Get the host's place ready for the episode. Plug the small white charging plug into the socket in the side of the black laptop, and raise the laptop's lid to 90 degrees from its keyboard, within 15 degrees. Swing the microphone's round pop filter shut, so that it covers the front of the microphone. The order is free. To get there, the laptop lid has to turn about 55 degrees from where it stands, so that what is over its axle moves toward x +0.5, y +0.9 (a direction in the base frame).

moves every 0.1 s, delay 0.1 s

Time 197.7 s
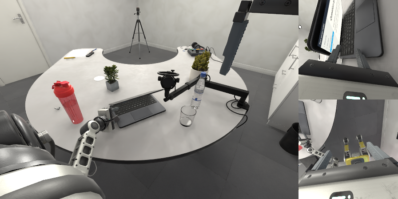C538 R543524288500600500577500437110e585483231 L456630385530539587511589456048e447606266

hold
hold
L500499504499502499514
L499497507499503499526
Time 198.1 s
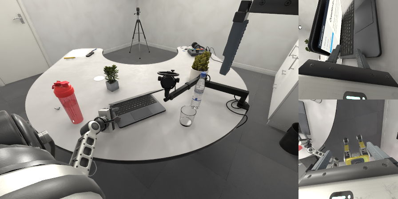C538 R543524288500600500577500437110e585483231 L456630385530540587510589456048e447606266

L499498506
L500503503499501500513
L500503504
L499502504499501499517
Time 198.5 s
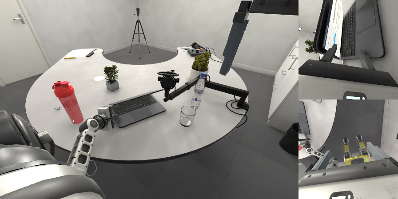C538 R543524288500600500577500437110e585483232 L456629387533539586511589455068e445606268

L499501505498501499500
L499500505498500498500
L499501505
hold
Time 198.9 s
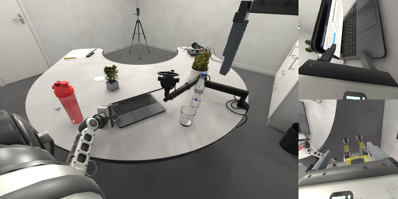C538 R543524288500600500577500437110e585483232 L456628387533540586512588454076e445606269

hold
hold
hold
L499501505498500499518
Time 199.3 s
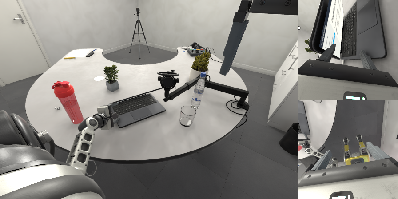C538 R543524288500600500577500437110e585483232 L456628387533540586512588454076e445606269

L498499506497500498525
L498499507496500497500
L499498507496500497528
L499499507496499497500
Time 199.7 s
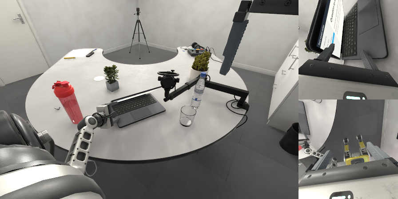C538 R543524288500600500577500437110e585483232 L455627389534541585514587452086e444605271

L499499507496499497524
L499499507496499497500
L499499507496499497500
L499500506
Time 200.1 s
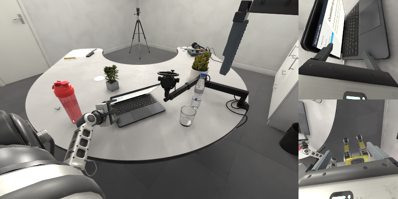C538 R543524288500600500577500437110e585483232 L454626389535543584516585450094e444605272

hold
hold
hold
hold
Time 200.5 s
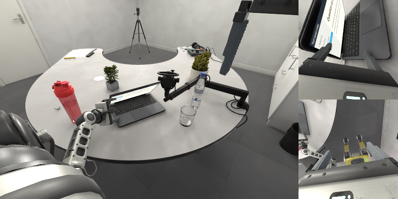C538 R543524288500600500577500437110e585483232 L454625390535543583517585450100e444605273

L501502504498500498500
hold
hold
hold
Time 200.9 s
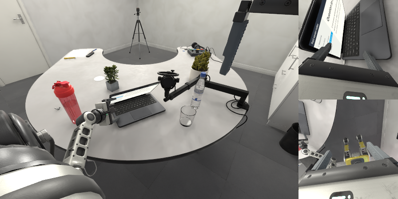C538 R543524288500600500577500437110e585483232 L454625390535543583517585449100e444605273

hold
hold
hold
hold
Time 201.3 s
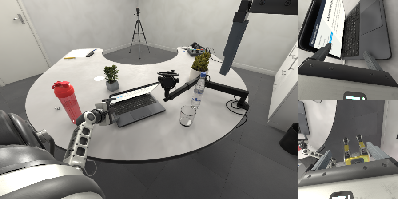C538 R543524288500600500577500437110e585483232 L454625390535543583517585449100e444605273

hold
hold
hold
hold
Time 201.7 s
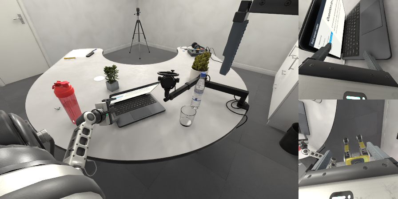C538 R543524288500600500577500437110e585483232 L454625390535543583517585449100e444605273

hold
hold
hold
hold
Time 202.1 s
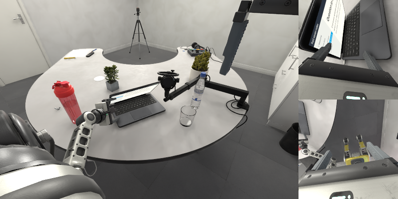C538 R543524288500600500577500437110e585483232 L454625390535543583517585449100e444605273

hold
hold
hold
hold
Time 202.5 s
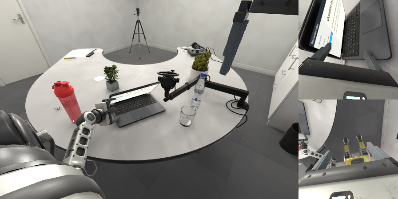C538 R543524288500600500577500437110e585483232 L454625390535543583517585449100e444605273

hold
hold
hold
hold
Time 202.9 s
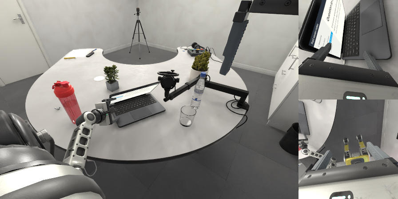C538 R543524288500600500577500437110e585483232 L454625390535543583517585449100e444605273

L501502502499500499500e504501502
L501502500500500500490
L501502499499500500490
L500502500498500499490
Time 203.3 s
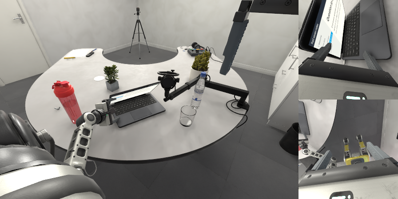C538 R543524288500600500577500437110e585483231 L454626389535542584516585450090e445605272

L499502501498501500492
L498503503498502502488
L497505506497503504500
L496507508495505505488
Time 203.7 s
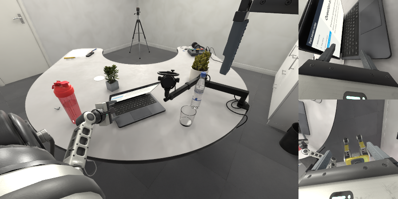C538 R543524288500600500577500437110e585483231 L454627390536545582514584448069e443604275

L495508508494505505500
L495507508495505505500
L497508505
L499508502499501502500
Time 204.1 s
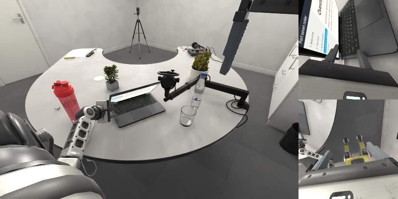C538 R543524288500600500577500437110e585483231 L452630394538554575503581441057e439602281

L500508500
L500511501499500500497
L499515501499500500500
L500518501
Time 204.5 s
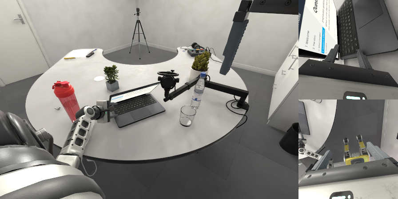C538 R543524288500600500577500437110e585483232 L451631394538554575503581441053e438602282

L500518502
L500518502
hold
hold
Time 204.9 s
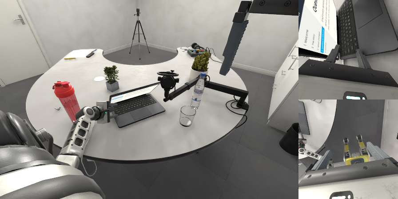C538 R543524288500600500577500437110e585483233 L451631395538553575503581441052e438602282

L500518502499500501503
hold
hold
L501521498
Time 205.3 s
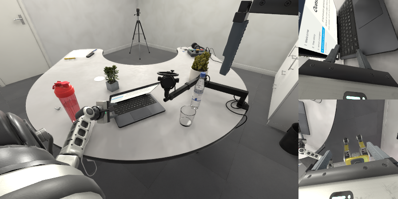C538 R543524288500600500577500437110e585483233 L451631395538553575503581441054e438602282

L502523495
L502524495
L502524495
hold
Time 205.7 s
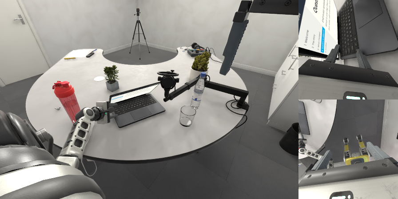C538 R543524288500600500577500437110e585483232 L451631394538551577503582443053e438602281

hold
L502514499496502503506
L503505502495504506513e500498507
L504502503495504506500
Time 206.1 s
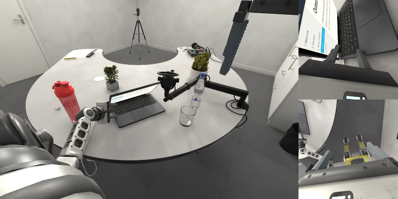C538 R543524288500600500577500437110e585483232 L452631394538555575498581441055e438602281

L503501504496503505525
L501501505497502502500
L499508501495501500518
L498511502493501498500
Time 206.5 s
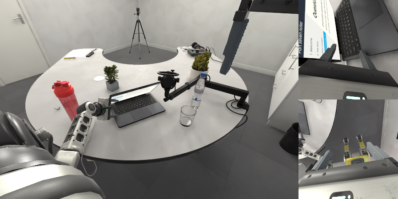C538 R543524288500600500577500437110e585483232 L452629396538557573495580440076e437601285

L497513503491501496518
L496513505490500495500
L495514506490500494523
L495515507491500494500
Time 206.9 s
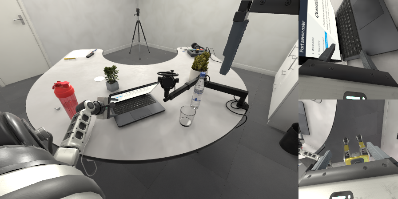C538 R543524288500600500577500437110e585483233 L452628397540559570496577437077e436599288

L495515507492499493529
L494516508492498493500
L494516509492498492531
L494517510492498492500
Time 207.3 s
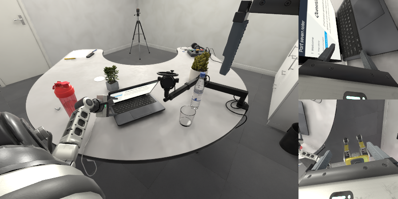C538 R543524288500600501577501437110e585483233 L451627398541561567498575433079e435598291

L493518511493497491500
L494519510
hold
hold
